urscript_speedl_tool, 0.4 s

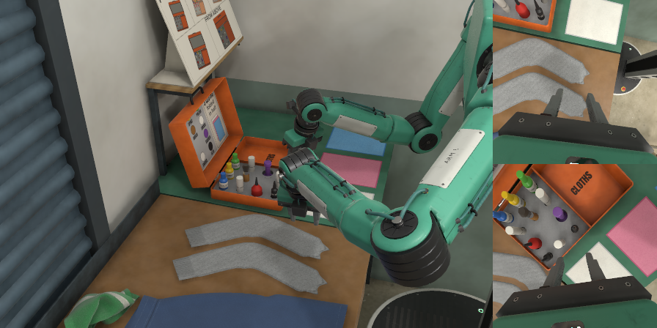R 125 875 1324, -14 97 18, 81 1 58, 43. L 120 843 1021, 11 94 33, 95 0 -31, 47. Base. Camera 999, -2 55 83, 100 3 0

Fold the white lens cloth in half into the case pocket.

speedl(in_tool([-0.044, 0.098, -0.002, -0.15, -0.13, 0.60]), a=5) # right
rq_move(147) # right
speedl(in_tool([0.098, 0.029, 0.097, -0.01, 0.11, 0.00]), a=5) # left
rq_move(147) # left
set_base([0.000, 0.000, 0.000])
